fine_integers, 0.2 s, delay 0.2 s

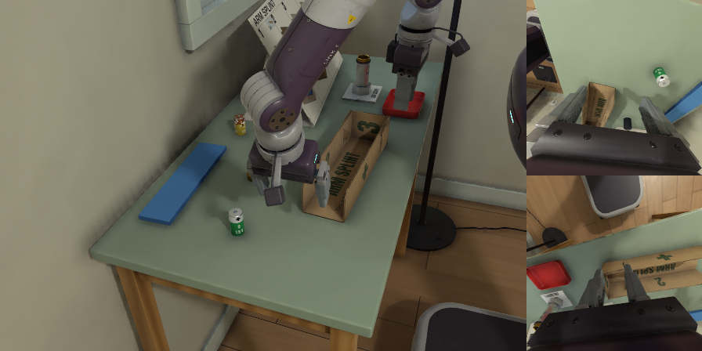R 332 -90 142, 5 -1 -100, 11 99 0, 36. L 464 244 120, 1 -37 -93, 100 1 1, 94. Base. Camera 252 859 620, 32 -75 -58, -93 -35 -6
33188,-9010,14160,1644,30847,-84,3582,46424,24379,12043,20042,20124,-3782,9400,0,0,0

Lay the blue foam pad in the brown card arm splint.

33577,-8977,14024,1647,30896,-107,3582,46792,24520,11818,20047,20142,-3849,9400,9409,1201,0
